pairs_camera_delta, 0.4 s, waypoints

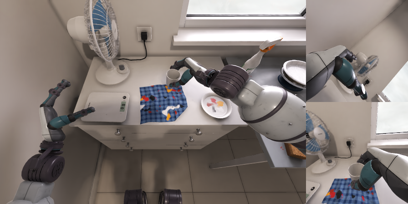R 95 -116 594, -62 27 74, 7 -92 39, 53, tips 21 21 153, 30 95 154, 6 93 154. L -286 -17 468, 67 -67 33, 72 70 -5, 119, tips 21 13 152, 30 -130 154, 6 -130 154. Camera 575, 0 -52 -86

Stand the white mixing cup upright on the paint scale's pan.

R: position x=-154 y=+30 z=-19 rotation rx=+0.0 ry=-13.5 rz=-21.9 grip=-15 thumb thumb_x=+1 thumb_y=+10 thumb_z=-1 index index_x=+0 index_y=-5 index_z=-1 middle middle_x=+0 middle_y=-3 middle_z=-1 | L: position x=+0 y=+0 z=+0
